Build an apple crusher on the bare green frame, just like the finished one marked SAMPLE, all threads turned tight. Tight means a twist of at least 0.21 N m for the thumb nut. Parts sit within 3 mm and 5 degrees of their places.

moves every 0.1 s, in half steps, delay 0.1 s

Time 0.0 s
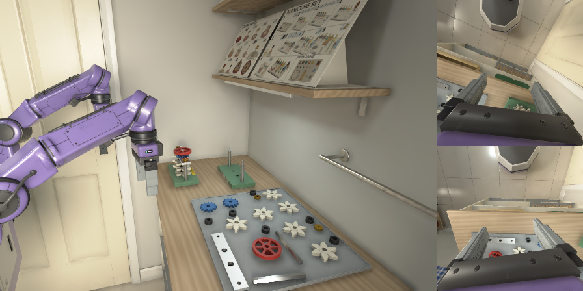C518 R454586415500600500451500587094e397564363 L398572486500600500451500587094e329560465

hold
R500498500 L500498500
R500492500e500492500 L500492500e500492500
R500484500e500484500 L500484500e500484500
R500472500e500472500 L500474500e500472500
R500464500e500462500 L500462500e500462500
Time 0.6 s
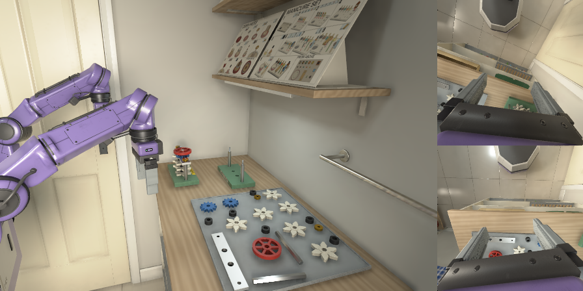C518 R454584415500600500451500587094e397562363 L398570486500600500451500587094e329558465

R500454500e500452500 L500452500e500452500
R500446500e500446500 L500444500e502446500
R500436500e502446502 L500436500e506446499
R500430500e505448505 L500432500e510446499
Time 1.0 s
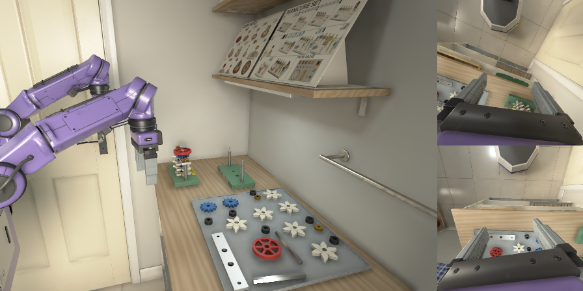C518 R454575415500600500451500587094e397554363 L398561486500600500451500587094e329550465

R500432500e505448505 L500432500e508446499
R500438500e502446502 L500438500e504444500
R500444500e500444500 L500442500e500444500
R498444500e498444500 L500444500e500444500
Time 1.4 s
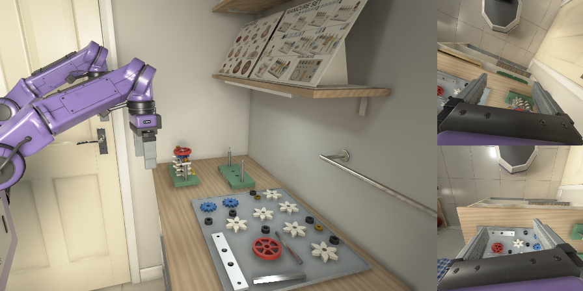C518 R454565415500600500451500587094e398546364 L398551486500600500451500587094e330541465

R498442500e500444500 L498442500e500444500
R500444500e500444500 L500446500e498444500
R500444500e500444500 L500444500e500444500
R500446500e500444500 L500446500e498444500
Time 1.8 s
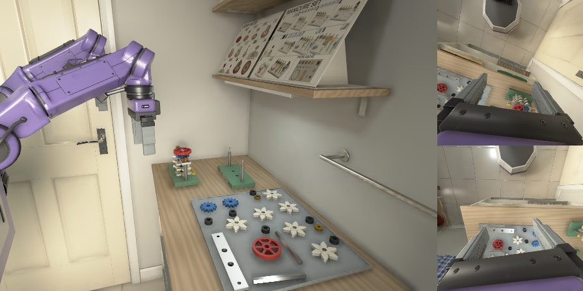C518 R454556415500600500451500587094e398537364 L398542486500600500451500587094e330532465

R500444500e500444500 L500442500e502446500
R500444500e500444500 L500444500e500444500
R500442500e500444500 L500442500e502444500
R500444500e500444500 L500444500e498444500
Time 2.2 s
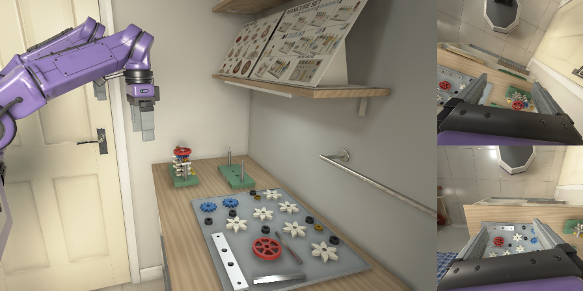C518 R454547415500600500451500587094e398527364 L398532486500600500451500587094e330523465

R500446500e500444500 L500446500e498444500
R500444500e500444500 L500444498e500444500
R500446500e498444498 L500444500e498444500
R500442500e500444500 L500442500e500444500
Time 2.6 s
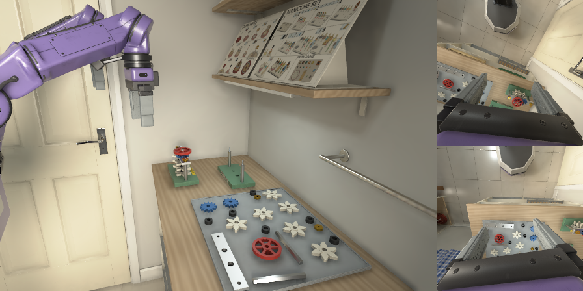C518 R454537415500600500451500587094e398518364 L398523486500600500451500587094e330514465

R500442500e500444500 L500442500e500444500
R500442500e500444500 L500442500e500444500
R500444500e500444500 L500442500e500444500
R500444500e500444500 L500444500e500444500
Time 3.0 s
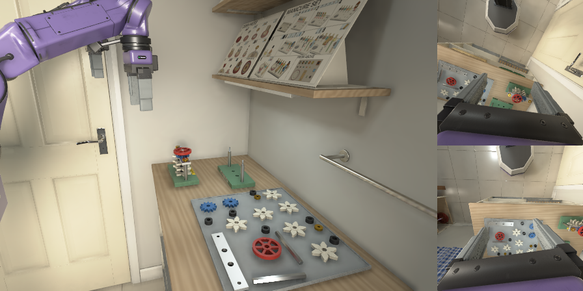C518 R454528415500600500451500587094e398509364 L398514486500600500451500587094e330504465

R500444500e498444498 L500446500e498444500
R500444500e500444500 L498444500e498444500
R500444500e498444500 L498444500e498444500
R500446500e498444498 L498446500e498444500
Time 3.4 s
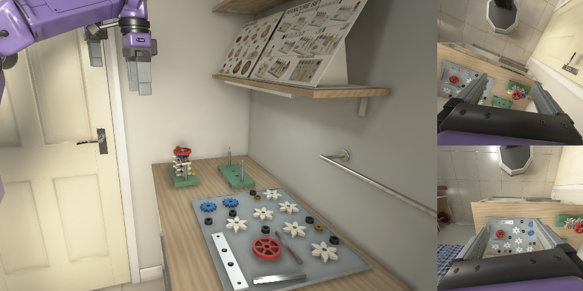C518 R454519415500600500451500587094e398500364 L398505486500600500451500587094e330495465

R498444500e500444500 L500444500e500444500
R498446500e500444498 L500446500e500444500
R500446498e498444498 L500446500e500444500
R500452498e496442498 L500452500e496444500
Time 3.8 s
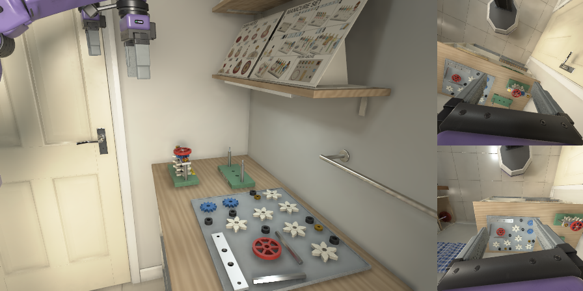C518 R454510415500600500451500587094e398491364 L398496486500600500451500587094e330486465

R500458498e495442495 L500458500e490442501
R500468500e495454495 L500468500e492454501
R500478500e498470498 L500478500e494470501
hold
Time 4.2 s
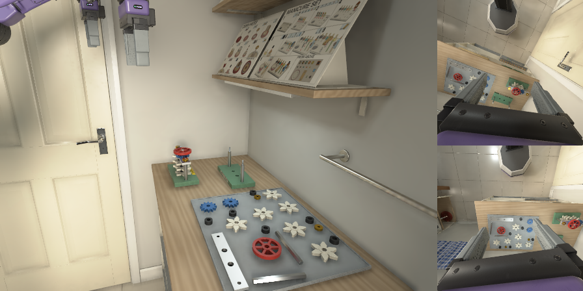C518 R454504415500600500451500587094e397483363 L398490486500600500451500587094e329478465

hold
hold
R500498500
hold
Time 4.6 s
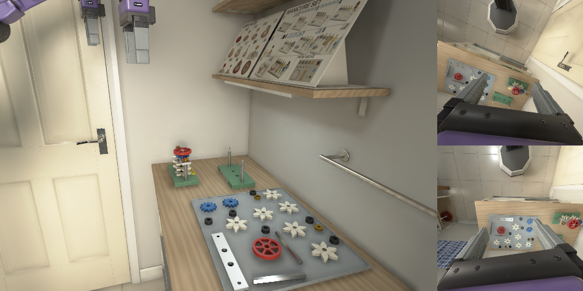C518 R454504415500600500451500587094e397482363 L398490486500600500451500587094e329478465

hold
B501500500
B508500498
B519500494
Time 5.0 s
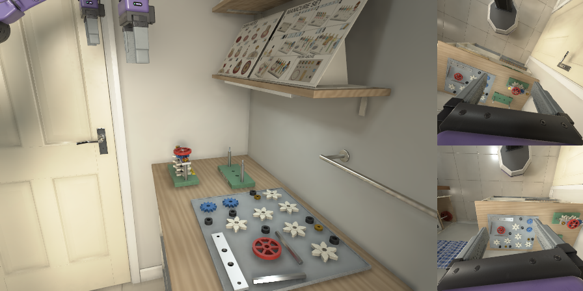C518 R454504415500600500451500587094e398482364 L398489486500600500451500587094e329478465

B533500489
B545499485
B556499482
B564499480
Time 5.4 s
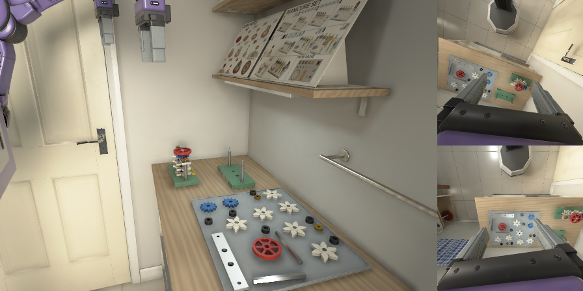C518 R470503417500600500455500589094e411482369 L416489491500600500455500589094e347478473

B568499480
L500500498 B569499478
B567499478
B563499479
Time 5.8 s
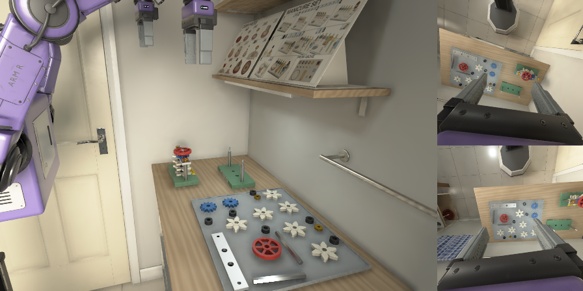C518 R496504422500600500460500592094e434482376 L447490498500600500460500592094e376478484

L498498498 B556499481
B547499485
B535499490
B521500495
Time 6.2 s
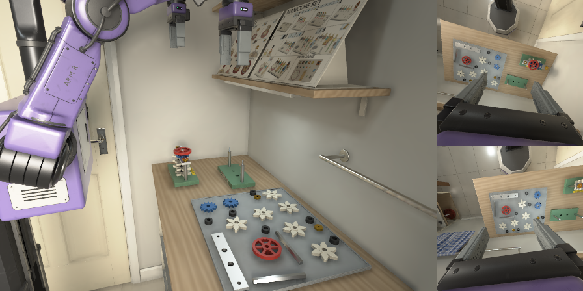C518 R516504423499600500464500593094e450482380 L470490502500600500464500593094e397478490

B508500497
B500500492
B498500480
B499500466
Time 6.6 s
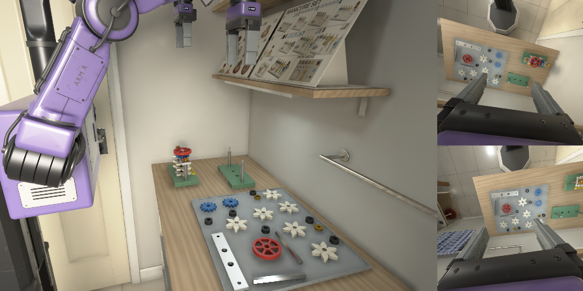C518 R515503421500600500466500594094e451482379 L471489500500600500466500594094e401478491

R507502495 B500500454
L513502495 B500500444
B500500435
R496498496 B500500427
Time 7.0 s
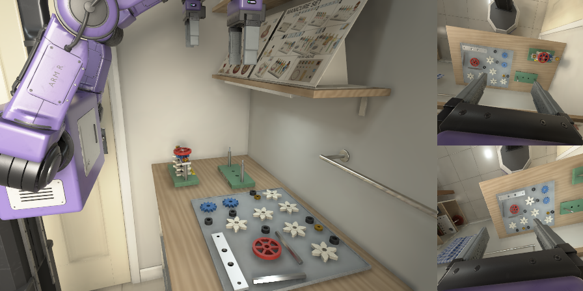C518 R516504401500600500481500598094e445482370 L484490486500600500481500598094e412478487

B500500421
L494498497 B500500417
B500500415
B500500415
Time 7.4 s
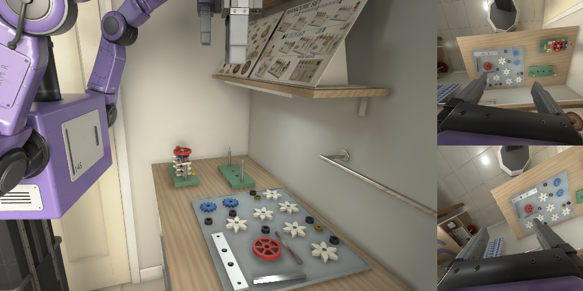C518 R508504371500600500503500600094e432482357 L496489461500600500503500600094e427478479

B500500416
B500500420
B500500426
B500500434
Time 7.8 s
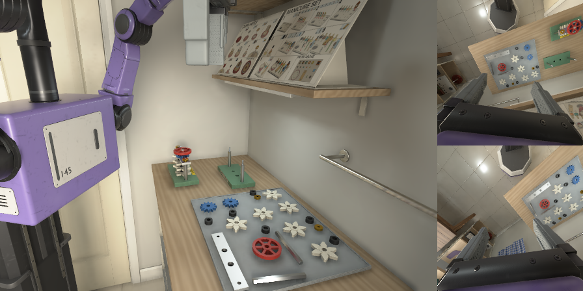C518 R495504344500600500525500597094e418482347 L504490435500600500525500597094e439478467

B500500444
B500500454
R504500504 L502500504 B500500466
B500500477
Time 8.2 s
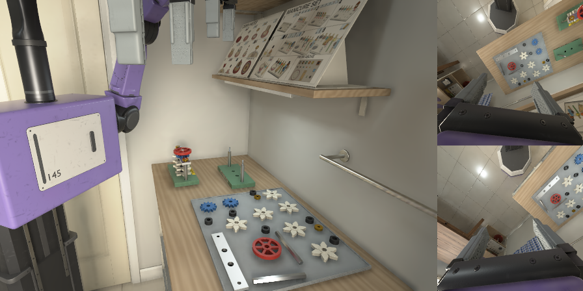C518 R484504329500600500538500592094e408482343 L505490418500600500538500592094e446478459

hold
R502500504 L499500506
hold
hold
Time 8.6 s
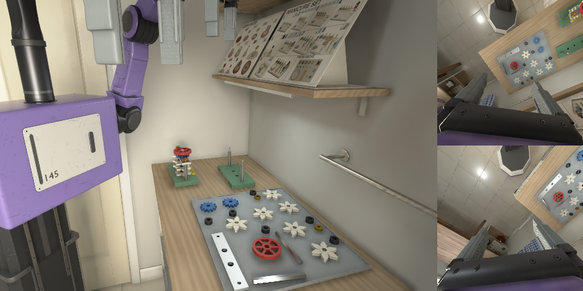C518 R483504328500600500540500592094e407482343 L505490416500600500540500592094e446478459

hold
hold
hold
hold
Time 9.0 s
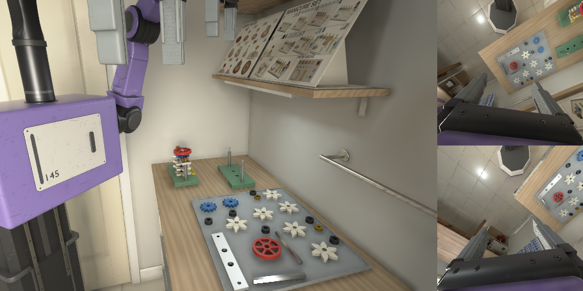C518 R483504328500600500540500592094e407482343 L505490417500600500540500592094e446478459

L498504496498502502500
L495508487493506505500
L493516475487514511500
L488522462480520516500e509502507
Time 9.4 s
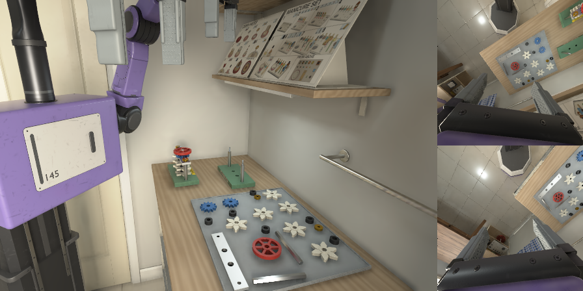C518 R483504328500600500540500592094e407482343 L504491415498600497542504591094e447478459

L484526450474526519500e511504509
L479528439465530522500e513504512
L474528429457534525500e516506516
L469526420449536526500e520506518
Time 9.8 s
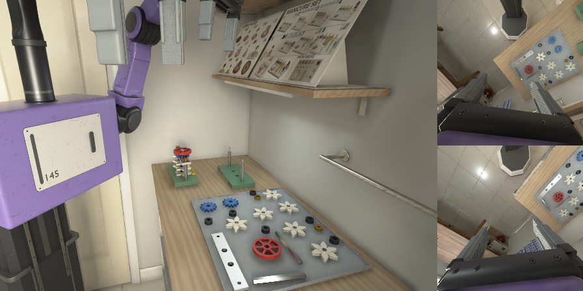C518 R483504328500600500540500592094e407482343 L501495406484597481554524580094e449478461

L468522412440538527500e522508523
L467514404433538524500
L470506398425536522500
L474496394419532519500
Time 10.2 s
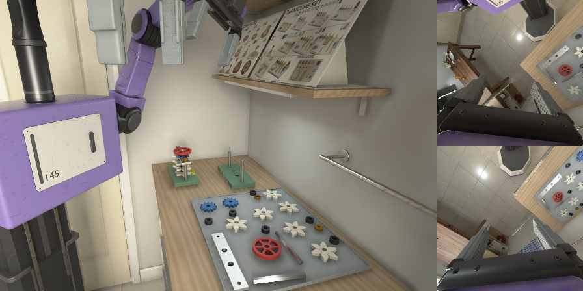C518 R483504328500600500540500592094e407482343 L496498391464582455563556553094e453480464

L480488395414526514500
L490480398410516510500
L503474404407506503500
L518474412410494498500e532520540
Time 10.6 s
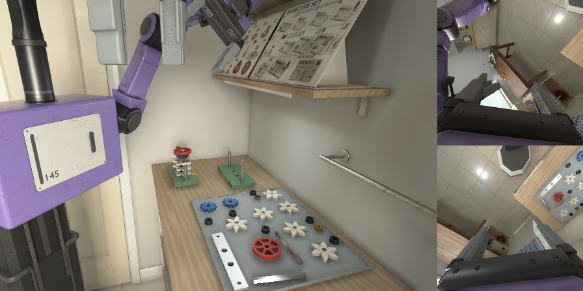C518 R483504328500600500540500592094e407482343 L493496374453550428563577512094e458482469

L533478421414482492500e531522542
L546486431423470489500e531524542
L559498440435460484500e529524542
L568514452448450482500e529526542
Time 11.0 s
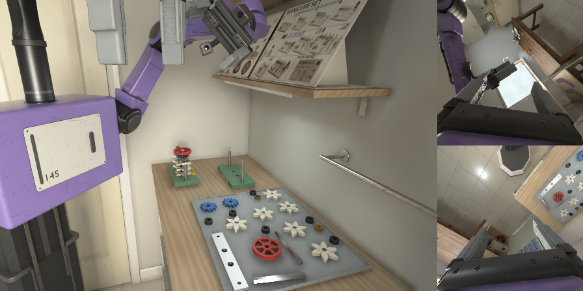C518 R483504328500600500540500592094e407482343 L500493362465515408568572486094e463486475

L573534464462444478500e527526541
L571554476477442475500e525528541
L568576490495442473500e524530539
L558594501509444473500e524530539
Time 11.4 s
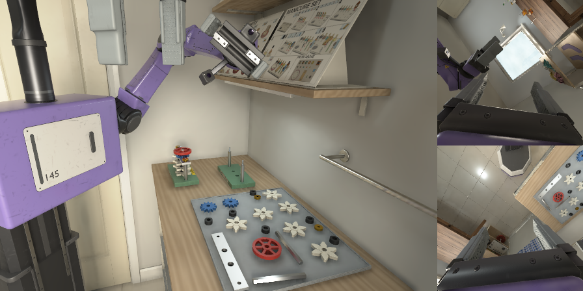C518 R483504328500600500540500592094e407482343 L511500356495501400580561497094e468490481

L547612511523450474500e522530539
L532626520535456474500
L525648531549462477500
L523672545560468483500e518528522
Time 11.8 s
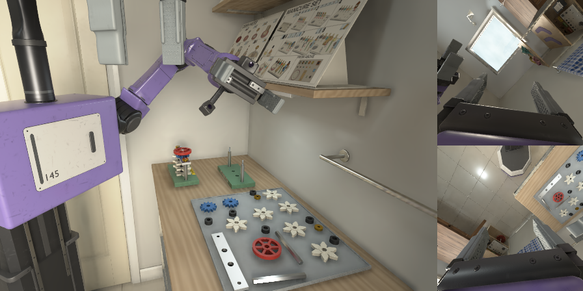C518 R483504328500600500540500592094e407482343 L518520359523515404584546527094e472496487

L525700563572472490500e517522512
L521714577577478497500e516518504
L508712588578484501500e518520500
L491696594576492505500e518520500
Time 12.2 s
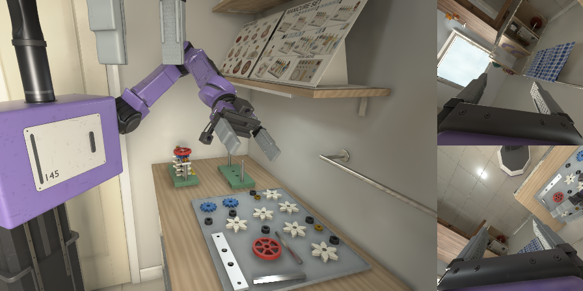C518 R483504328500600500540500592094e407482343 L522552370536550421580526554094e475500489

L479674594572498508500e516520500
L469648591563502509500e514516500
L468626585557504511500e512514497
L469608579549504512500e513512495
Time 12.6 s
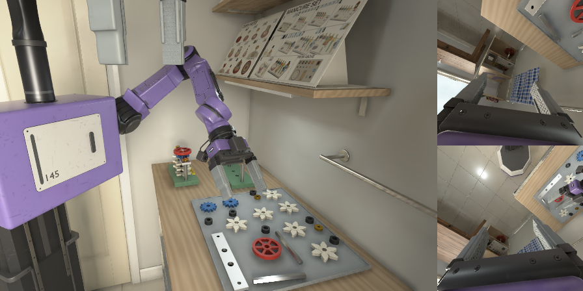C518 R483504328500600500540500592094e407482343 L518578385534576445580508560094e477503489

L474592569541502513500e511510493
L481572558533500510500e509508493
L489550543523500507500
hold
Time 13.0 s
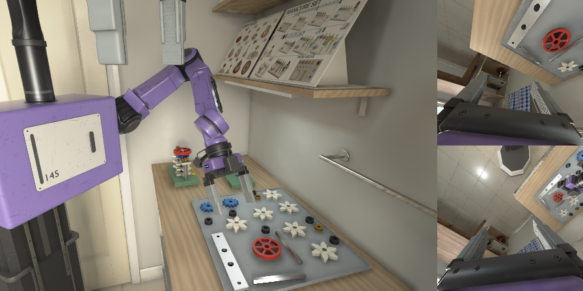C518 R483504328500600500540500592094e407482343 L514592395528588461580501560094e479505488

L497510510
hold
hold
hold
L512514497500490500500
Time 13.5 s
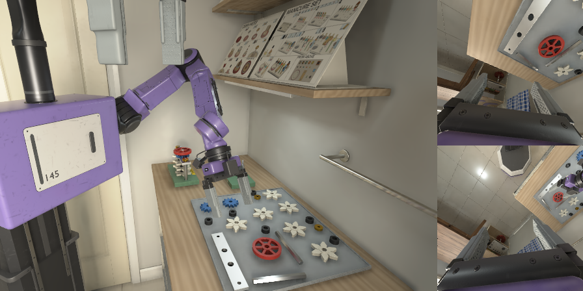C518 R483504328500600500540500592094e407482343 L514593397528589463580500560094e479505488

L523530495500482500500
L533544492498468498500
L537548490498460498489
L537546490498452496500
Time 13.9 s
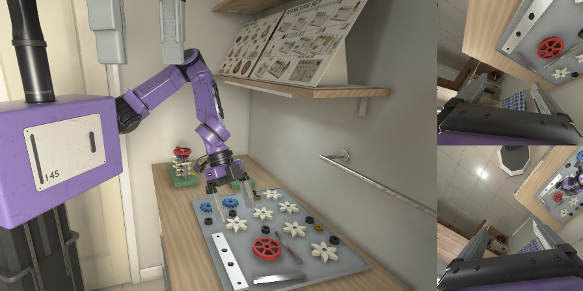C518 R483504328500600500540500592094e407482343 L518598396532589466573500569094e481505482

L535544492498450496473
L535544494498450496500
L535544494498450496482
L535546494498450496500
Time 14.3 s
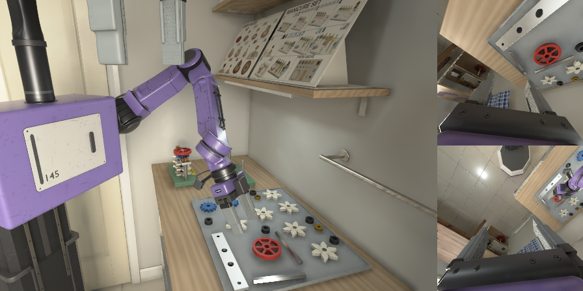C518 R483504328500600500540500592094e407482343 L524605395541588476551499586052e484507471

L535546492498450496483
L535544492498450496500
L535542492498450496500
L533542494498450496500
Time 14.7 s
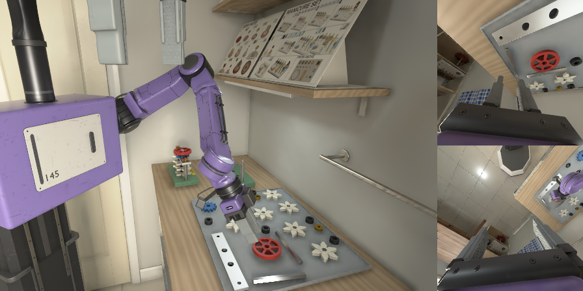C518 R483504328500600500540500592094e407482343 L530613393548587489525499597030e487512460

L535544494499450494500
L537546492498452496500
L541546491498456496500
L542546489498468498500
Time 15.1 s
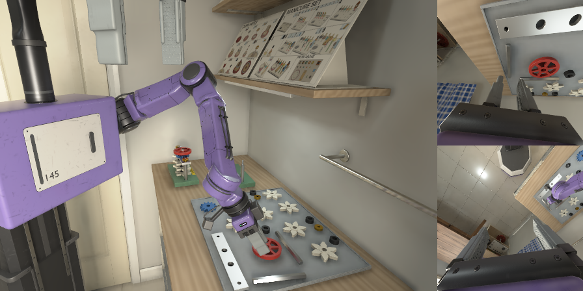C518 R483504328500600500540500592094e407482343 L536620392552586502497499600030e489519450

L538542488
L525528491
L513514495
hold
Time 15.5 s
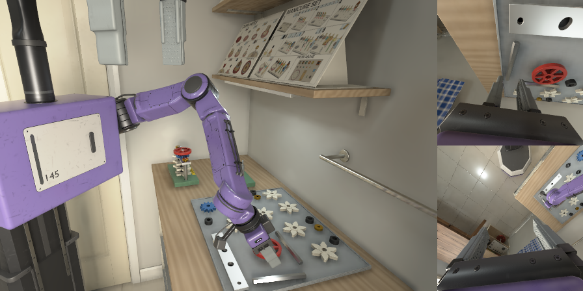C518 R483504328500600500540500592094e407482343 L541627390552585508486500599030e490525446

hold
hold
hold
L500520500
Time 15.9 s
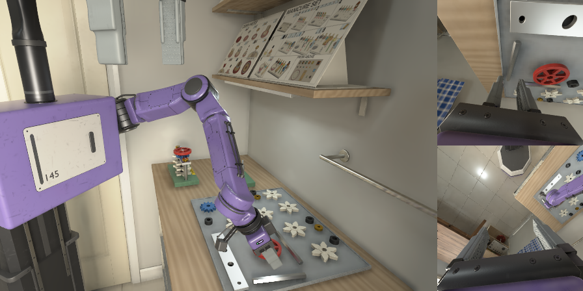C518 R483504328500600500540500592094e407482343 L541627390552585507486500599030e490525446

L500540500
L498562502500500498500
L498568500
L500562500
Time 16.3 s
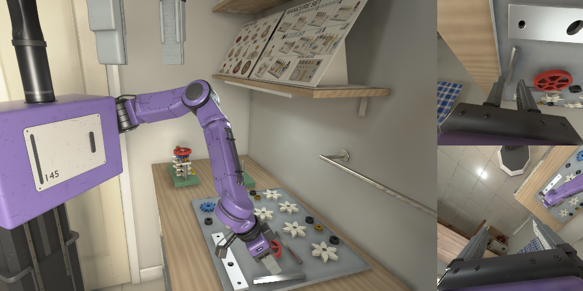C518 R483504328500600500540500592094e407482343 L541635391552585508486500599030e491531444

L500550500
L500534500
L498520500
hold
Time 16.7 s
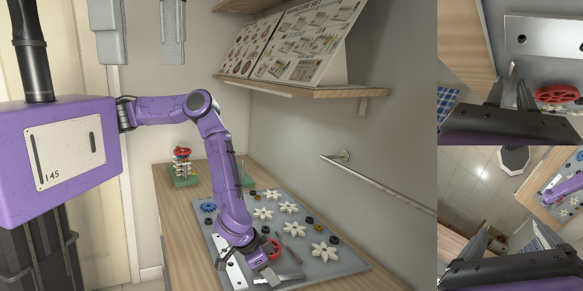C518 R483504328500600500540500592094e407482343 L541642390553585508486500599030e491536442

hold
hold
L500500500500500500470
hold
hold
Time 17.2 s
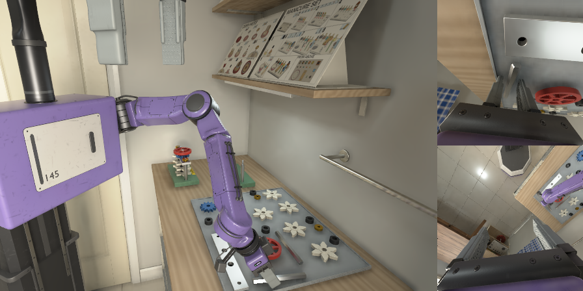C518 R483504328500600500540500592094e407482343 L541642390553585507486500599015e491536442

hold
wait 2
L503472506
L512448516496498500500
L541438543488490497500
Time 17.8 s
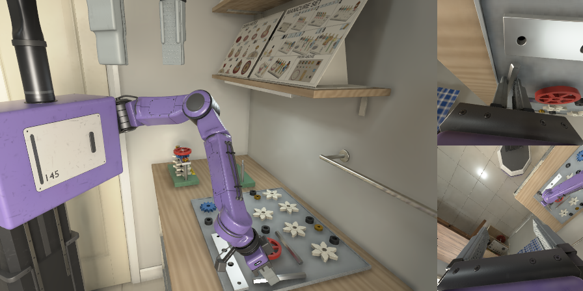C518 R483504328500600500540500592094e407482343 L542639391553585507486500599015e491534443

L567448568479482493500
L583466584469474490500
L583478582461468489500
L574484573457464489500
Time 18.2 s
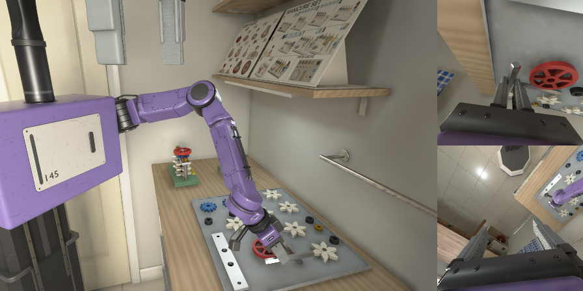C518 R483504328500600500540500592094e407482343 L553632403555583501474516595015e493530457

L565486564455462487500
L559484561455462487500
L557484561455460487500
L557484565457460489500
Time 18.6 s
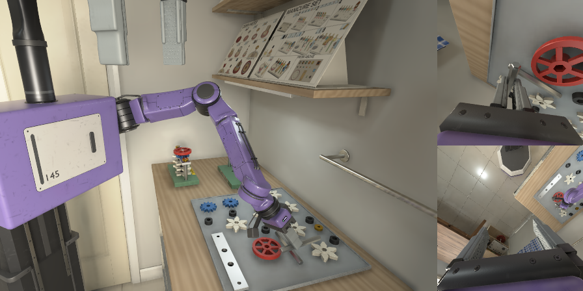C518 R483504328500600500540500592094e407482343 L564630413561579493457541580015e494532470

L554484569457460489500
L548482572457460491500
L539482577457460491500
L529478582459460491500
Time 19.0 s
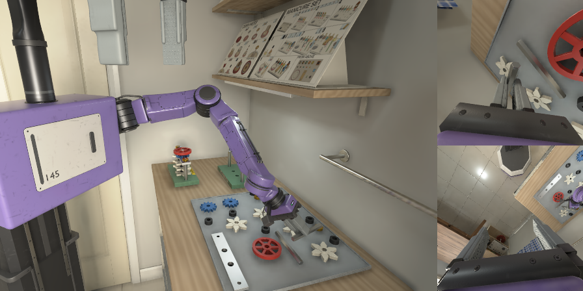C518 R483504328500600500540500592094e407482343 L572628425567573489443560556015e493536482

L520478587459458491500e475528592
L510478588459458491500
L504480591459456491500
L496480590461458491500
